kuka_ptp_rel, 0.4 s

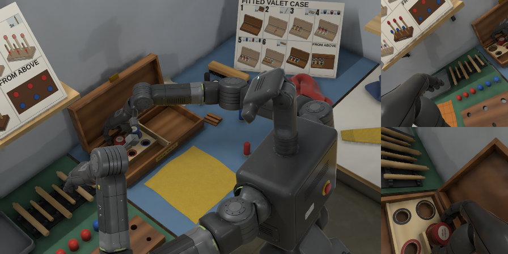R joints 84 9 -74 53 65 -57 12, 681 0 61, 0 1 -100, 86 52 0, 53, tips 15 13 124, 24 81 126, 6 82 125, -10 41 65, -22 40 59. L joints 86 70 -23 112 85 -116 32, 380 388 356, 0 0 -100, -100 0 0, 96, tips 15 12 123, 21 -106 124, 4 -106 125, -13 -107 122, -28 -104 102. Torso joints 229. Base. Camera -424 986 1496, 45 -57 -69, -81 -58 -5

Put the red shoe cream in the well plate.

R: PTP_REL {A1 2.45, A2 1.06, A3 1.39, A4 1.99, A5 0.90, A6 -3.42, A7 0.32}
R: GRIP(57.8)
R: SET_thumb({thumb_x 0.0, thumb_y -1.0, thumb_z 0.0})
R: SET_index({index_x 0.0, index_y 1.8, index_z 0.0})
R: SET_little({little_x 0.8, little_y -1.0, little_z -0.1})
